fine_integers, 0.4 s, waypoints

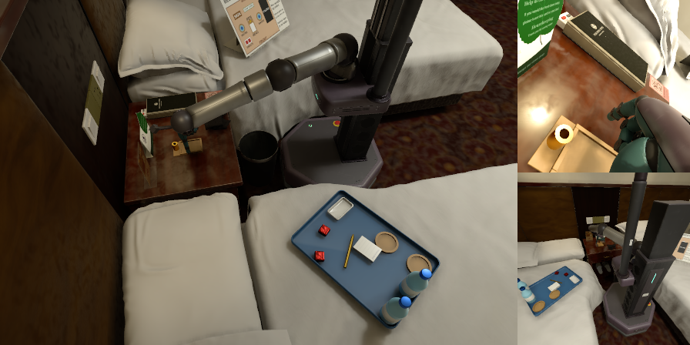R 690 176 602, 0 0 -100, 12 -99 0, 72, tips 15 -13 123, 15 106 124, 6 43 77, -10 40 66, -21 39 59. Base. Camera 476 1063 1546, -5 -59 -80, -100 10 -1
68959,17608,60220,31328,1867,65,7212,1490,-1250,12268,1525,10591,12351,618,4334,7711,-1018,3991,6598,-2142,3905,5920,0,0,0

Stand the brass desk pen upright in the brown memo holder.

68947,17671,61464,31329,1868,66,5995,1493,-210,12517,1523,9576,12609,606,4359,7323,-1021,4035,6497,-2106,3911,5927,5,-2,0
